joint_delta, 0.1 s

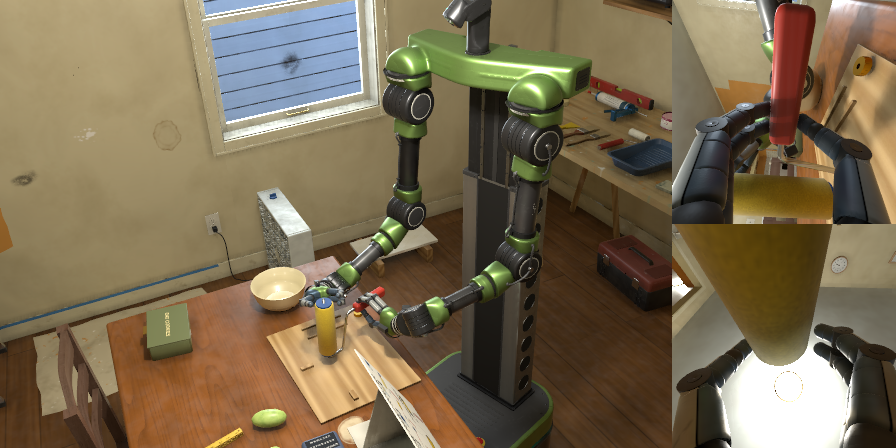R joints 5 -2 72 150 -47 137, 567 -107 988, 42 79 45, -88 48 -3, 66, tips 0 -43 145, 12 41 146, -12 41 146. L joints -17 -3 86 52 -71 -85, 426 -106 894, 2 -100 3, 0 -3 -100, 23, tips 0 20 144, 12 -20 146, -12 -20 146. Torso joints 673. Base. Camera 1495 1147 2166, -54 -67 -51, -75 66 -8

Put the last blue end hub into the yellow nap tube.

R519493507479491521501t500500500i500500500m500500500 L500500501500500500485t500472487i500524490m500523491 B500500500
